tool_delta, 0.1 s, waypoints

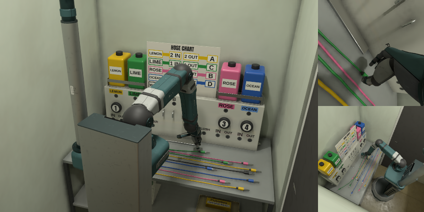R 246 1025 1511, 29 96 -5, 20 -1 98, 27, tips 15 18 124, 15 76 126, 6 44 74. Base. Camera 1072, 0 45 89, 100 -1 0

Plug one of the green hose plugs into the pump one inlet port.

R485499512499493494499t500500500i500500500m500500500 B500500500
